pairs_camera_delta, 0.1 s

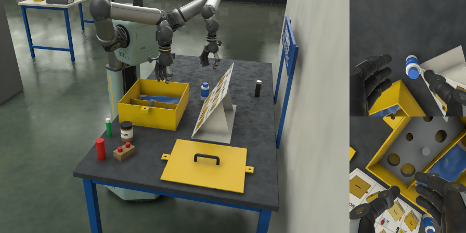R -51 -191 1695, -2 87 49, -55 -42 72, 25, tips 0 -22 145, 23 20 146, 0 20 147, -23 20 146. L 213 -310 1995, -1 88 48, 69 35 -63, 52, tips 0 36 145, 23 -34 147, 0 -34 147, -23 -34 146. Base. Camera 912, 1 -87 -49

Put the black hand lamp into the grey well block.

R: position x=+1 y=+2 z=-3 grip=-1 thumb thumb_x=+0 thumb_y=+1 thumb_z=+0 index index_x=+0 index_y=-1 index_z=+0 middle middle_x=+0 middle_y=-1 middle_z=+0 ring ring_x=+0 ring_y=-1 ring_z=+0 | L: position x=+7 y=+1 z=+0 rotation rx=+0.0 ry=-0.5 rz=-0.2 grip=-1 thumb thumb_x=+0 thumb_y=+0 thumb_z=+0 index index_x=+0 index_y=+0 index_z=+0 middle middle_x=+0 middle_y=+0 middle_z=+0 ring ring_x=+0 ring_y=+0 ring_z=+0 | base forward=+0 left=+0 turn_left=+0.0
